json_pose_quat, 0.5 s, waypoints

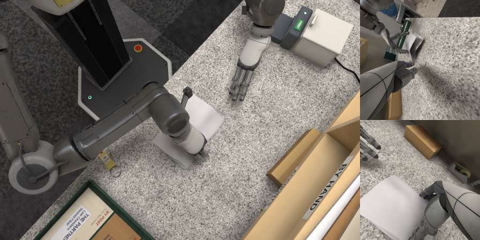R 529 -105 40, -30 -3 -95, 95 6 -31, 104, tips 9 -10 133, 25 111 135, 6 113 135, -11 113 131. L 562 204 37, 48 7 -87, -3 100 6, 38, tips 31 -105 101, 28 -152 108, 5 -165 110, -19 -157 105. Camera 623 -233 953, -15 17 -97, 75 66 -1
{"right": {"position": [0.529, -0.105, 0.040], "rotation": [0.103, -0.675, -0.721, 0.115], "gripper": 0.104, "thumb": [0.009, -0.010, 0.133], "index": [0.025, 0.111, 0.135], "middle": [0.006, 0.113, 0.135], "ring": [-0.011, 0.113, 0.131]}, "left": {"position": [0.562, 0.204, 0.037], "rotation": [0.251, -0.008, 0.967, 0.032], "gripper": 0.038, "thumb": [0.031, -0.105, 0.101], "index": [0.028, -0.152, 0.108], "middle": [0.005, -0.165, 0.110], "ring": [-0.019, -0.157, 0.105]}}

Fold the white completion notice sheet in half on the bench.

{"right": {"position": [0.529, -0.105, 0.043], "rotation": [0.104, -0.675, -0.722, 0.115], "index": [0.025, 0.112, 0.135], "middle": [0.007, 0.114, 0.135], "ring": [-0.011, 0.112, 0.131]}, "left": {"thumb": [0.030, -0.105, 0.101], "index": [0.029, -0.155, 0.105], "middle": [0.005, -0.166, 0.110]}}
